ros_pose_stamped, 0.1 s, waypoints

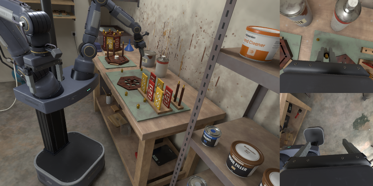R 330 -330 1187, 0 0 -100, 0 -100 0, 110. L 307 565 1063, 19 29 -94, 85 -53 1, 15. Base. Camera 897 -729 1546, -35 79 -51, 89 45 10
right_pose: {position: {x: 0.3299, y: -0.3303, z: 1.1871}, orientation: {x: -1.000, y: 0.001, z: 0.001, w: 0.000}}
right_gripper: {position: 0.1100}
left_pose: {position: {x: 0.3069, y: 0.5654, z: 1.0634}, orientation: {x: -0.859, y: -0.480, z: -0.155, w: 0.081}}
left_gripper: {position: 0.0146}
base: {forward: 0.0000, left: 0.0000, turn_left: 0.000}

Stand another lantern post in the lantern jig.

right_pose: {position: {x: 0.3303, y: -0.3305, z: 1.1870}, orientation: {x: -1.000, y: 0.001, z: 0.000, w: 0.000}}
left_pose: {position: {x: 0.2790, y: 0.5844, z: 1.0641}, orientation: {x: -0.844, y: -0.506, z: -0.151, w: 0.090}}
left_gripper: {position: 0.0000}
base: {forward: 0.0001, left: -0.0001, turn_left: -0.001}
